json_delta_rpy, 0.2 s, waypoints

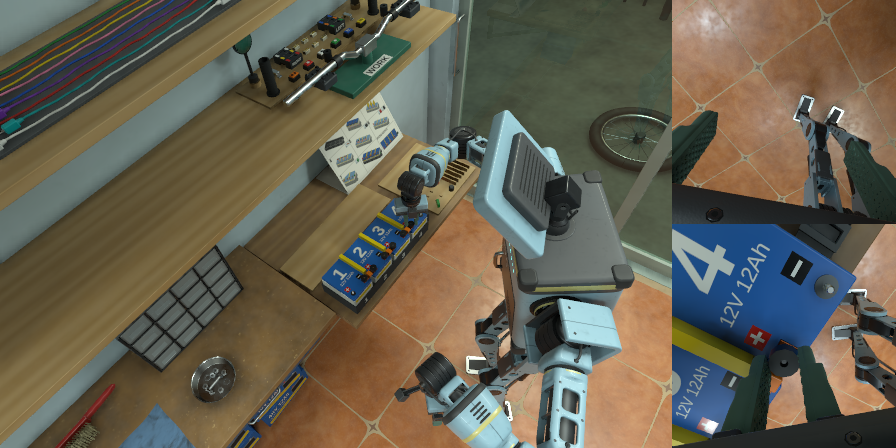R 371 -278 128, 1 1 -100, -99 -15 -1, 24. L 312 381 229, 0 0 -100, 15 -99 0, 104. Base. Camera 357 728 1474, 17 -59 -79, -98 -10 -14

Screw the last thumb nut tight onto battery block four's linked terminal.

{"right": {"position": {"x": 0.0, "y": 0.1, "z": 1.2}, "rotation": {"roll": -0.3, "pitch": 0.4, "yaw": -27.0}, "grip": 0.00}, "left": {"position": {"x": 0.0, "y": 0.0, "z": -0.1}}, "base": {"forward": 0.1, "left": 0.0, "turn_left": 0.0}}
